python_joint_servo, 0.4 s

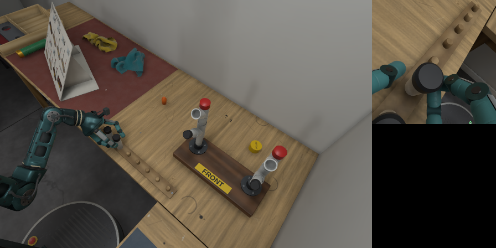R joints -20 0 118 -43 -77 166, 443 -59 61, 12 -72 -68, -99 -16 0, 26, tips 0 -48 153, 7 4 152, -7 4 152. Torso joints 612. Base. Camera 227 -518 832, 50 30 -81, 58 -81 6
arm.servo_j([-0.348, 0.004, 2.056, -0.758, -1.352, 2.898])
arm.gripper.move(0.026)
arm.move_thumb(0.000, -0.048, 0.153)
arm.move_index(0.007, 0.004, 0.152)
arm.move_middle(-0.007, 0.004, 0.152)
torso.move(0.612)
base.move(0.000, 0.000, 0.000)

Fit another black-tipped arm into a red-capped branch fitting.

arm.servo_j([-0.347, 0.003, 2.057, -0.756, -1.349, 2.897])
arm.gripper.move(0.019)
arm.move_thumb(0.000, -0.037, 0.153)
arm.move_index(0.006, 0.004, 0.151)
arm.move_middle(-0.005, 0.003, 0.151)
